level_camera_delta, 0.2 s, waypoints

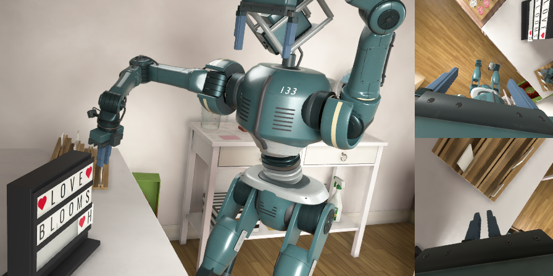R -278 522 1413, -11 98 16, 47 -9 88, 15. L 127 81 1025, 0 100 0, -79 0 61, 110. Base. Camera 637, 3 28 96, 99 -11 0

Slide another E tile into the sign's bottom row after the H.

R489498551513546512500 L500500500 B500500500
